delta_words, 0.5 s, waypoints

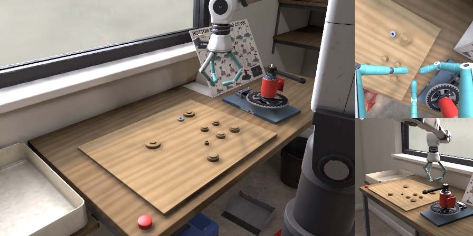R 146 420 1031, 0 100 -1, 75 0 66, 31, tips 0 -22 168, 19 11 167, -19 11 167. Base. Camera 532, 0 46 89, 100 0 0

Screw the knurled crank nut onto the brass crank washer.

R left 130 down 85 near 45 tipaway 1 ccw 10 open 1t500500500i500500500m500500500 B500500500
